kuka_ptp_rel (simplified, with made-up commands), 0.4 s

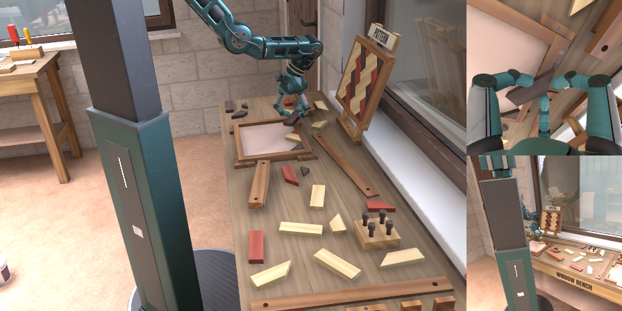R joints 29 28 53 13 -114 22, 434 -177 861, 6 -6 -100, 64 -76 8, 34, tips 0 -28 136, 19 11 135, -23 13 137. Torso joints 824. Base. Camera -709 -963 1479, 63 61 -48, 66 -75 -10

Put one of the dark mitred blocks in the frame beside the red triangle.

PTP_REL {A1 3.02, A2 5.91, A3 -14.67, A4 3.87, A5 -0.80, A6 7.08}
GRIP(19.3)
SET_index({index_x -1.3, index_y -0.6, index_z -0.6})
SET_middle({middle_x -0.9, middle_y 0.0, middle_z 0.2})
